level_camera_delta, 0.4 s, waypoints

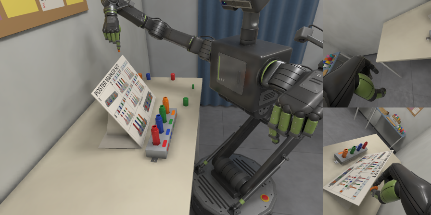R -234 275 1026, 0 100 0, 8 0 -100, 1, tips 15 35 124, 16 56 126, 6 46 63, -10 43 55, -22 42 51. L 235 298 337, 0 100 0, 93 0 37, 27, tips 15 -17 125, 15 -75 125, 6 -44 74, -10 -41 66, -21 -39 59. Base. Camera 599, -4 53 85, 100 8 0

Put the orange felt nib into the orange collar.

R602532409499491499499t502512496i502488496m500500500r500500500l500500500 L500500500500500500501t500500500i500499500m500500500r500500500l500500500 B500500500
